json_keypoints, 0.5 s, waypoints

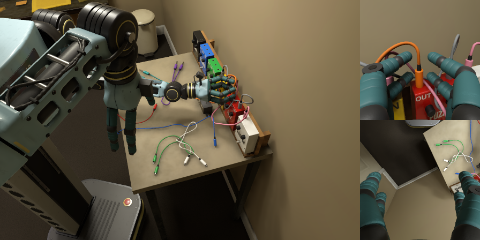R 411 -32 445, 0 0 -100, 0 100 0, 112, tips 19 -66 131, 19 66 131, -19 66 131, -19 -66 131. L 601 382 172, 98 14 11, 15 -99 -3, 22, tips 18 19 131, 19 -19 131, -19 -19 131, -19 19 131. Base. Camera 604 -349 888, -17 60 -78, 97 23 -4
{"right": {"points": [410.8, -31.9, 565.2, 410.5, -97.8, 445.2, 410.6, 33.9, 445.2], "thumb": [18.6, -65.9, 131.2], "index": [18.6, 65.7, 131.2], "middle": [-18.6, 65.7, 131.2], "ring": [-18.6, -65.7, 131.2]}, "left": {"points": [482.7, 365.1, 159.8, 603.9, 361.5, 171.8, 597.7, 403.1, 173.2], "thumb": [18.3, 18.9, 130.7], "index": [18.6, -19.4, 130.8], "middle": [-18.6, -18.8, 130.6], "ring": [-18.6, 19.2, 130.7]}, "base": [0.0, 0.0, 0.000]}

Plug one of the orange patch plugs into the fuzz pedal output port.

{"right": {"points": [410.4, -31.8, 565.1, 410.3, -97.8, 445.2, 410.4, 33.9, 445.1]}, "left": {"points": [450.2, 372.1, 180.9, 571.8, 365.6, 176.7, 566.7, 407.8, 178.1], "thumb": [18.3, 18.8, 130.8], "index": [18.6, -19.5, 130.7], "middle": [-18.6, -23.7, 132.0], "ring": [-18.6, 19.0, 130.7]}, "base": [0.0, -0.1, 0.001]}
